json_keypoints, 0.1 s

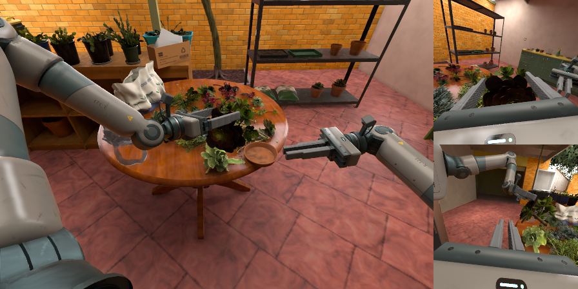R 614 89 221, -56 82 -12, 83 56 -3, 14. L 637 323 269, 93 -33 -14, -28 -92 29, 113. Camera 130 45 614, 66 39 -64, 51 -86 0
{"right": {"points": [681.3, -9.3, 235.8, 600.0, 79.4, 221.7, 627.6, 98.3, 220.6]}, "left": {"points": [525.2, 362.2, 285.2, 618.9, 262.1, 288.1, 655.8, 383.7, 249.3]}}

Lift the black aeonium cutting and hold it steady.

{"right": {"points": [682.4, -10.5, 211.1, 601.2, 79.1, 217.4, 628.5, 98.0, 212.8]}, "left": {"points": [514.0, 343.6, 282.1, 585.4, 228.8, 287.9, 645.4, 332.7, 251.8]}}
